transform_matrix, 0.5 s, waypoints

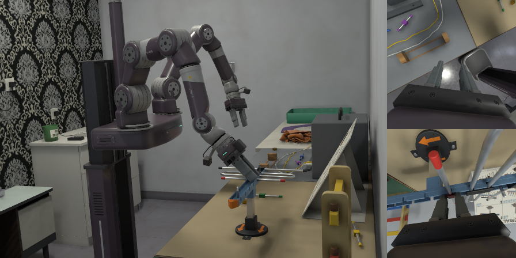R 496 -331 164, 67 -7 -74, 9 100 -1, 21. L 341 422 211, 25 -34 -91, -67 -73 9, 40. Base. Camera 685 -1685 535, -26 95 -16, 97 25 -6
right matrix: -0.739 0.088 0.668 0.496 0.057 0.996 -0.067 -0.331 -0.672 -0.011 -0.741 0.164; gripper: 0.021
left matrix: 0.695 -0.674 0.251 0.341 -0.589 -0.734 -0.339 0.422 0.413 0.088 -0.907 0.211; gripper: 0.040
base: 0.000 0.000 0.000

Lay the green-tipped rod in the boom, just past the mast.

right matrix: -0.746 0.096 0.659 0.496 0.065 0.995 -0.072 -0.331 -0.663 -0.011 -0.749 0.194
left matrix: 0.692 -0.675 0.256 0.340 -0.592 -0.734 -0.333 0.422 0.413 0.080 -0.907 0.211
